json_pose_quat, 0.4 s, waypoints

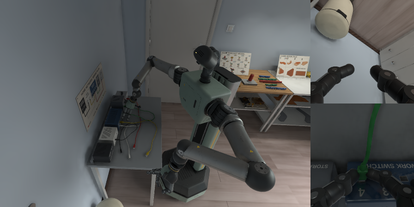R 490 -399 51, 44 -12 -89, 28 96 1, 7, tips 0 -13 144, 23 78 145, 0 12 146, -23 78 145. L 474 343 139, 42 11 -90, -26 97 -1, 22, tips 0 20 145, 23 -102 129, 0 -19 146, -23 -102 129. Base. Camera 683 653 1016, -33 -71 -63, -92 38 5
{"right": {"position": [0.490, -0.399, 0.051], "rotation": [0.235, 0.140, 0.961, -0.028], "gripper": 0.007, "thumb": [0.000, -0.013, 0.144], "index": [0.023, 0.078, 0.145], "middle": [0.000, 0.012, 0.146], "ring": [-0.023, 0.078, 0.145]}, "left": {"position": [0.474, 0.343, 0.139], "rotation": [0.222, -0.127, 0.966, 0.026], "gripper": 0.022, "thumb": [0.000, 0.020, 0.145], "index": [0.023, -0.102, 0.129], "middle": [0.000, -0.019, 0.146], "ring": [-0.023, -0.102, 0.129]}, "base": [0.000, 0.000, 0.000]}

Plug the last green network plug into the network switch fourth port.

{"right": {"position": [0.508, -0.407, 0.052], "rotation": [0.237, 0.140, 0.961, -0.028], "gripper": 0.000, "thumb": [0.000, 0.019, 0.124], "middle": [0.000, -0.034, 0.110]}, "left": {"middle": [0.000, -0.018, 0.146], "ring": [-0.023, -0.102, 0.130]}}
